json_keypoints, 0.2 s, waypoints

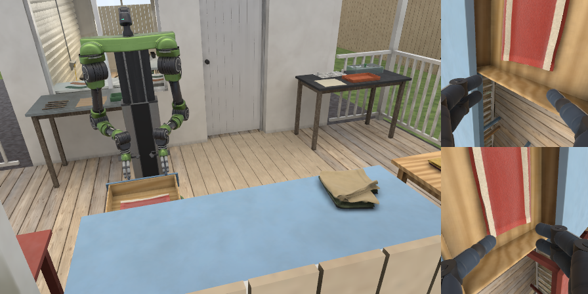R 371 -120 846, 66 -1 -75, 75 0 66, 51, tips 0 -33 145, 12 35 147, -12 36 147. L 389 107 849, 66 0 -75, -75 0 -66, 85, tips 0 52 145, 12 -50 146, -12 -50 147. Base. Camera 2100 77 1857, -87 19 -45, 23 97 -4
{"right": {"points": [291.8, -118.7, 935.5, 344.7, -120.2, 822.1, 398.1, -119.9, 869.3], "thumb": [0.0, -33.0, 145.0], "index": [11.5, 35.3, 146.5], "middle": [-11.5, 35.5, 146.6]}, "left": {"points": [309.5, 106.8, 938.9, 349.9, 106.6, 814.4, 428.2, 106.6, 883.8], "thumb": [0.0, 51.5, 145.4], "index": [11.5, -49.9, 146.4], "middle": [-11.5, -50.4, 146.6]}, "base": [0.0, 0.0, 0.000]}

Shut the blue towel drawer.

{"right": {"points": [218.2, -94.3, 930.6, 284.4, -94.3, 825.8, 326.8, -94.1, 870.9], "thumb": [0.0, -27.7, 144.5], "index": [11.5, 29.7, 146.0], "middle": [-11.5, 30.0, 146.1]}, "left": {"points": [265.5, 138.4, 953.5, 317.2, 138.3, 833.3, 388.7, 138.2, 909.4], "thumb": [0.0, 52.1, 145.4], "index": [11.5, -50.3, 146.4], "middle": [-11.5, -50.9, 146.9]}, "base": [-0.1, 0.0, 0.000]}
